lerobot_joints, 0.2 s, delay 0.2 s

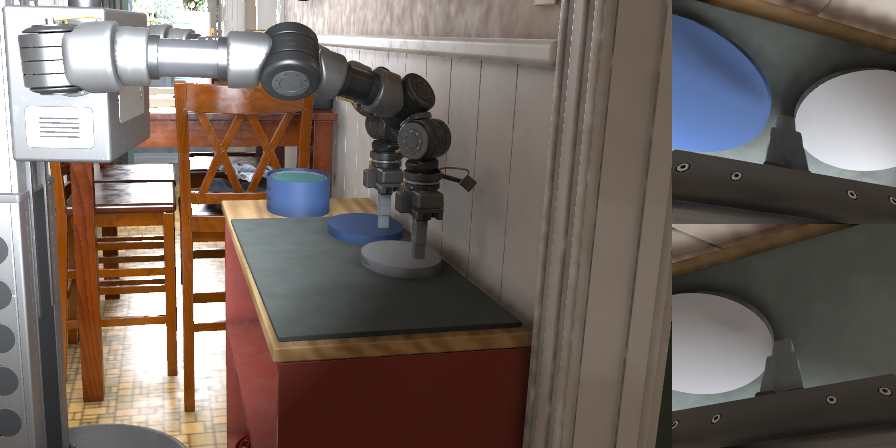R joints 94 0 -134 38 -62 36 -55, 688 -182 66, -1 1 -100, 18 -98 -1, 0. L joints 95 -9 -127 45 -65 30 -20, 645 53 66, -1 0 -100, 18 -98 0, 0. Torso joints 677. Base. Camera 486 -1572 451, 3 97 -23, 100 -3 2
{"right_j1.pos": 94.0, "right_j2.pos": -0.1, "right_j3.pos": -134.1, "right_j4.pos": 38.2, "right_j5.pos": -62.4, "right_j6.pos": 36.5, "right_j7.pos": -54.8, "right_grip.pos": 0, "left_j1.pos": 94.7, "left_j2.pos": -9.4, "left_j3.pos": -127.2, "left_j4.pos": 44.5, "left_j5.pos": -64.7, "left_j6.pos": 30.0, "left_j7.pos": -20.3, "left_grip.pos": 0, "t1.pos": 676.9, "forward.pos": 0.0, "left.pos": 0.0, "turn_left.pos": 0.0}

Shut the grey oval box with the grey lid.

{"right_j1.pos": 92.8, "right_j2.pos": -2.0, "right_j3.pos": -136.8, "right_j4.pos": 34.2, "right_j5.pos": -61.4, "right_j6.pos": 39.2, "right_j7.pos": -55.2, "right_grip.pos": 0, "left_j1.pos": 93.9, "left_j2.pos": -10.4, "left_j3.pos": -128.7, "left_j4.pos": 42.0, "left_j5.pos": -64.1, "left_j6.pos": 31.1, "left_j7.pos": -21.0, "left_grip.pos": 0, "t1.pos": 676.9, "forward.pos": 0.0, "left.pos": 0.0, "turn_left.pos": 0.0}
